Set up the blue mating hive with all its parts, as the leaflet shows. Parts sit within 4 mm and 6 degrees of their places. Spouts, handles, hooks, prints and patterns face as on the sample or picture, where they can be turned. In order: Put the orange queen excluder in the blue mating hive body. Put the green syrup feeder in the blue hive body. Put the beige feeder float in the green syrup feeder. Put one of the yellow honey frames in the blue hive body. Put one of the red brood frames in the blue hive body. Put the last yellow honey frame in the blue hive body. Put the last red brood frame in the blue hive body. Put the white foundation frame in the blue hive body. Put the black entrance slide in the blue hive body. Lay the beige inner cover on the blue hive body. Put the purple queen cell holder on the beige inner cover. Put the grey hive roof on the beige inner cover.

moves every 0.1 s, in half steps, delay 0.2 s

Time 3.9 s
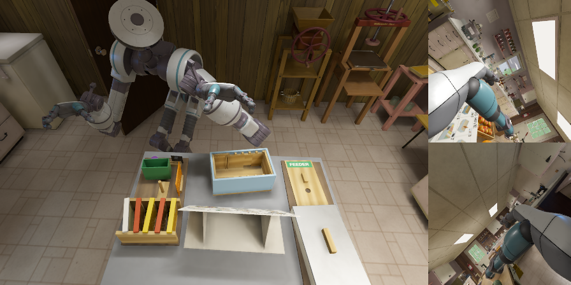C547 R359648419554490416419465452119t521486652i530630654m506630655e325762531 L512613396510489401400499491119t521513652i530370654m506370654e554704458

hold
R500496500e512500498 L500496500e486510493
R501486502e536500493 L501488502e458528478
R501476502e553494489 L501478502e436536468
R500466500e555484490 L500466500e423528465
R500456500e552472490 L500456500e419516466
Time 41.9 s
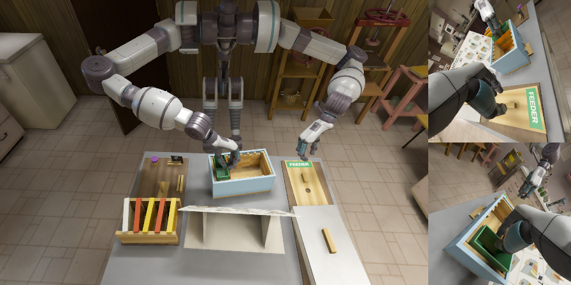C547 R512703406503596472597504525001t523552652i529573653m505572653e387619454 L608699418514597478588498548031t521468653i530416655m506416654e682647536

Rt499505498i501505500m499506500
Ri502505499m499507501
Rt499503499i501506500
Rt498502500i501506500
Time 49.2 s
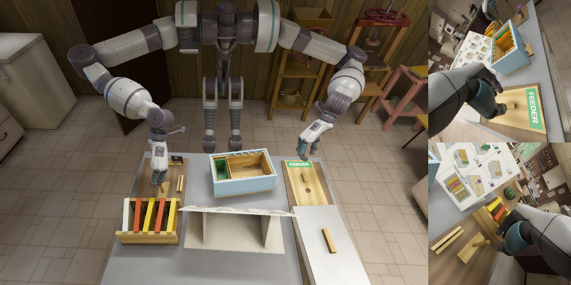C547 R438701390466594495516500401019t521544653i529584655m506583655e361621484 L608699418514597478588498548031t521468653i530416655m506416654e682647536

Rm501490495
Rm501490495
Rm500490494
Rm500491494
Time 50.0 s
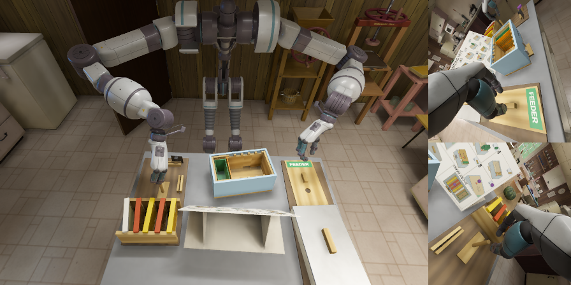C547 R438701390466594495516500401012t529536654i529581655m507556642e361621484 L608699418514597478588498548031t521468653i530416655m506416654e682647536

R500502500m500495495
R498512501m500495495
R498522501m500495495
R500532500m500495494
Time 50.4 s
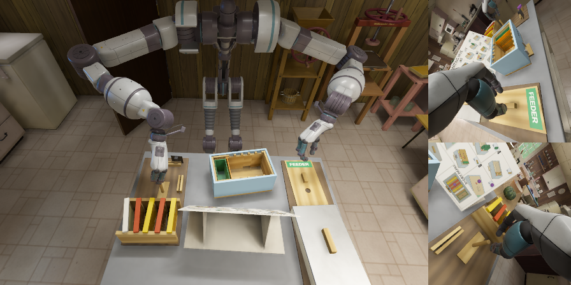C547 R438701390466594495516500401007t529536654i529581655m507546633e361621484 L608699418514597478588498548031t521468653i530416655m506416654e682647536

R500534500
R501532502m500498497
R500522500500500500500m500499497
R500514500
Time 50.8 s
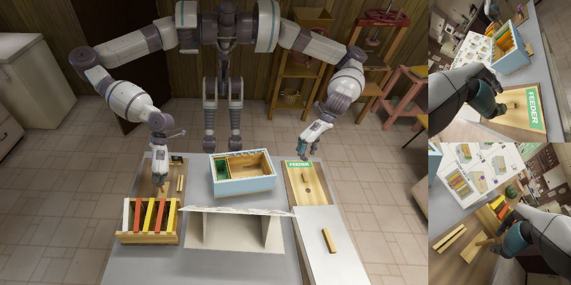C547 R438707390466594495516500401004t529536654i529581655m507541626e362624484 L608699418514597478588498548031t521468653i530416655m506416654e682647536

Rm501500498
Rm501500498
Rm500500498
Rt499507500i501496500m500500498
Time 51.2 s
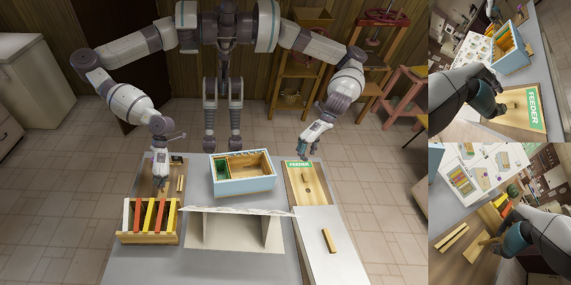C547 R438710390466594495516500401004t529536654i529581655m508540622e362625484 L608699418514597478588498548031t521468653i530416655m506416654e682647536

Rm500500498
Rt500507499i501496500m500500497
Rt500504500i500496500
Rt500503500i500496500m500500498
Ri500496500m500500498
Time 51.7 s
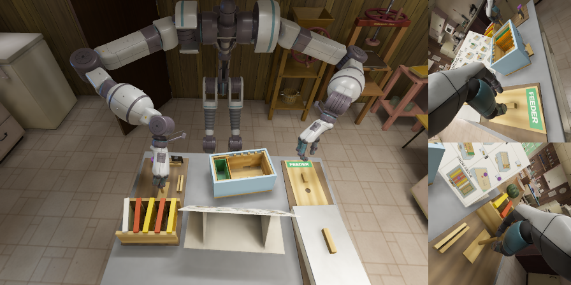C547 R438710390466594495516500401000t528543654i530577655m508540619e362625484 L608699418514597478588498548031t521468653i530416655m506416654e682647536

Rt500503499m500500498
Rt501503499i499496500m500500498
Rm500500498
Rt501504499m500500498
Ri500496500m500500498
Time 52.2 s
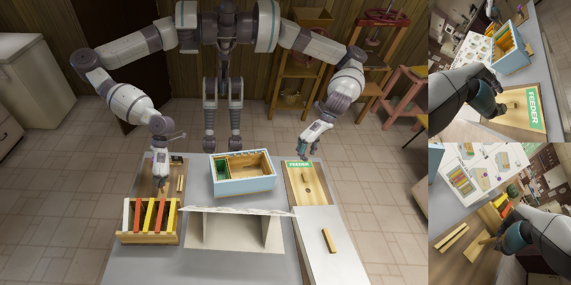C547 R438710390466594495516500401000t529544654i530574656m508540616e362625484 L608699418514597478588498548031t521468653i530416655m506416654e682647536

Rt501505498m500500497
hold
R500500500
R500490500e500488497
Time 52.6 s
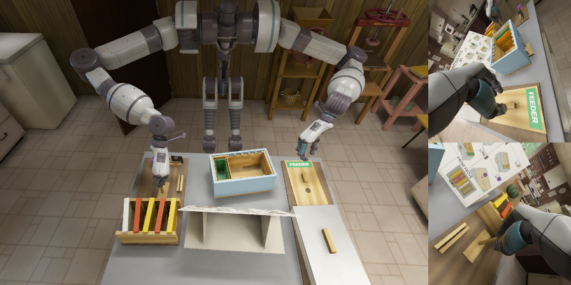C547 R438710390466594495516500401000t529544654i530574657m508540613e362625484 L608699418514597478588498548031t521468653i530416655m506416654e682647536

R500474500
R500450500
R501430502
R501410502
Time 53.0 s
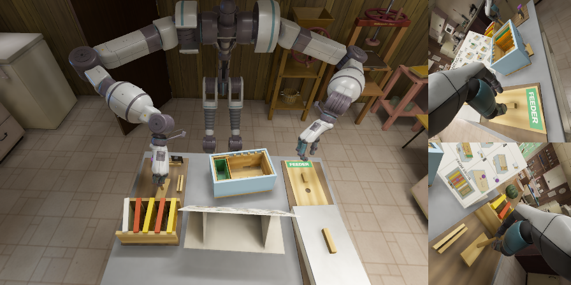C547 R438707390466594495516500401000t529544653i530574657m508540612e362623484 L608699418514597478588498548031t521468653i530416655m506416654e682647536

R503400500e494462505
R519400504e502460493
R542408509501498502500e509464479
R571434513501494502500e522478461
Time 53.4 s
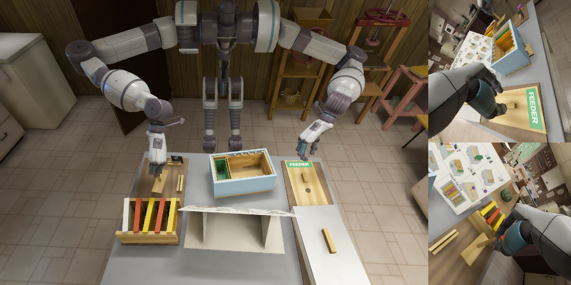C547 R439685390466594494516500401000t529544653i530574657m508540612e360615485 L608699418514596478588498548031t521468653i530416655m506416654e682647536

R592462516501492502500e534488445
R602480518500492500500e542494438
R603490520500492500500e549498435
R605494521500492500500e555500432
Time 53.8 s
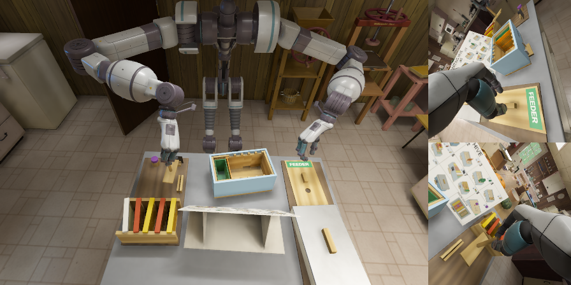C547 R454675393466594493520500402000t529544653i530574657m508540612e364612478 L608699418515596478588498548031t521468653i530416655m506416654e682647536

R605494519502492499500e560500431
R606496520502492499500e564500433
R605496521500490500500e568500435
R605494521500490500500e572498436
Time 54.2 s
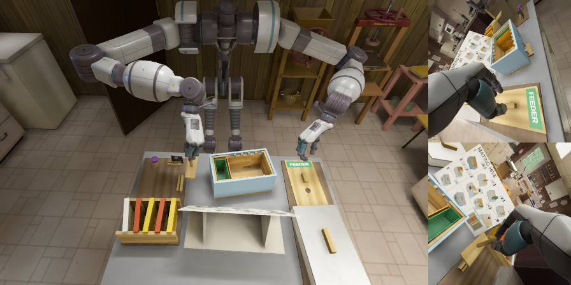C547 R476673398467594491526500403000t529544653i530574657m508540612e376612464 L608699418515597478588498548031t521468653i530416655m506416654e682647536

R602500521502492499500e576504438
R592506516500494500500e571506445
R575520515500494500500e560514457
R545524509e535516476
